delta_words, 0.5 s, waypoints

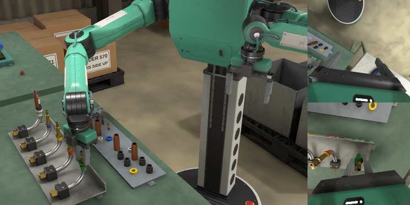R -241 772 1052, 0 100 -1, 77 0 -63, 27. L 287 553 1085, 0 100 0, 85 0 -52, 110. Base. Camera 884, 0 47 88, 100 1 0

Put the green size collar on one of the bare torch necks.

R down 10 away 1 tipaway 0 close 27 L right 0 tipaway 0 B500500500
